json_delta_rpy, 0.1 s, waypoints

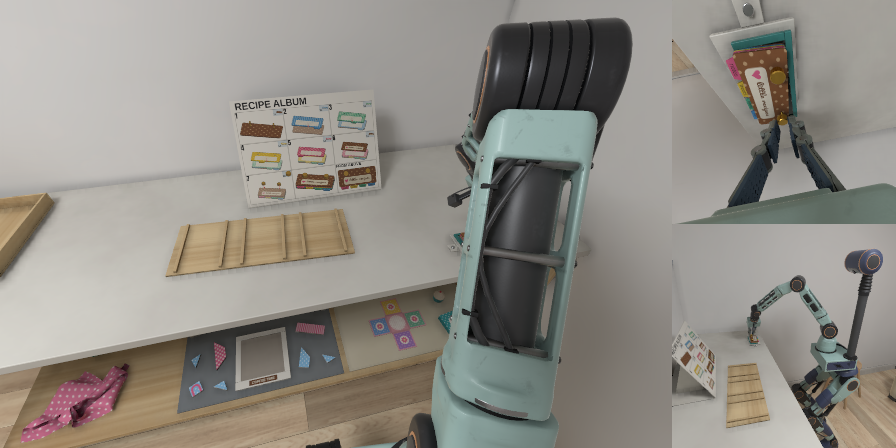R 530 -357 60, 11 -56 -82, 98 21 -1, 17. Base. Camera 3 127 579, 73 -7 -68, -10 -99 0

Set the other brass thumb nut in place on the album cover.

{"arm": {"position": {"x": -0.5, "y": -0.8, "z": -5.6}, "rotation": {"roll": -0.2, "pitch": -0.6, "yaw": 0.2}, "grip": 0.07}, "base": {"forward": -0.4, "left": 0.3, "turn_left": 0.0}}
